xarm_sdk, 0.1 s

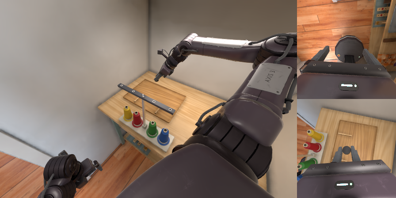R 511 -506 1064, 51 23 -83, 46 -89 4, 27. L 365 84 862, 0 0 -100, 0 -100 0, 110. Base. Head -43 45. Camera 113 -59 1465, 51 -48 -71, -68 -73 0
right.set_servo_cartesian([510.5, -506.1, 1063.6, 177.2, -33.7, 29.0])
right.set_gripper_position(209)
left.set_servo_cartesian([364.6, 84.1, 861.9, -179.9, 0.1, 0.0])
left.set_gripper_position(850)
base.move(0.0, 0.0, 0.0)
head.move(-43.1, 45.1)

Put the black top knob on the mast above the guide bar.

right.set_servo_cartesian([501.4, -488.9, 1114.8, 177.4, -32.1, 35.1])
right.set_gripper_position(148)
left.set_servo_cartesian([364.7, 84.2, 861.9, -179.9, 0.1, 0.0])
base.move(0.1, 0.2, 0.0)
head.move(-42.9, 45.0)
